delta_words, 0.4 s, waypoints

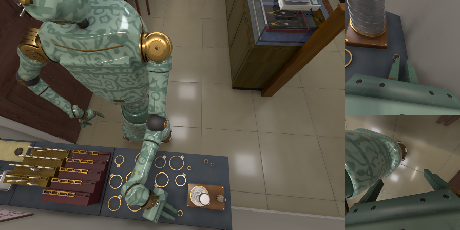R -634 1104 448, 24 97 8, -87 25 -43, 110. L -29 765 -119, 67 60 -43, -37 -24 -90, 16. Base. Camera 1650, -3 92 40, 100 4 0

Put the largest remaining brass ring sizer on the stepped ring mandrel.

R right 0 L right 7 up 6 tipaway 1 cw 3 open 13 B500500500
